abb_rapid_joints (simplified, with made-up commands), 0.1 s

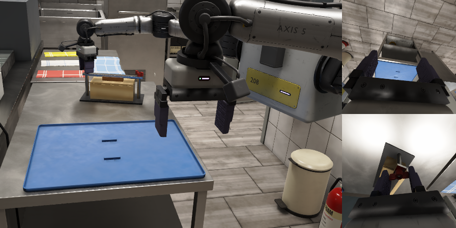R joints 95 86 -100 66 -87 85 -23, 391 -748 983, 0 0 -100, 4 -100 0, 44. L joints 118 39 -109 80 112 -93 110, 592 270 1179, 1 -2 -100, 95 -31 1, 94. Torso joints 324. Base. Camera 922 684 1415, -52 -76 -39, -84 55 6
T_ROB_R: MoveAbsJ [95.0,86.0,-100.3,65.9,-87.4,85.1,-22.6], v10, fine, tool0;
T_ROB_R: g_MoveTo 43.8;
T_ROB_L: MoveAbsJ [118.3,39.2,-108.8,79.9,111.8,-92.7,109.9], v10, fine, tool0;
T_ROB_L: g_MoveTo 94.0;
Set_torso [323.9];
Set_base [0.0,0.0,0.0];

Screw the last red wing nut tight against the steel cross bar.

T_ROB_R: g_MoveTo 35.8;
Set_base [0.0,-0.1,0.0];
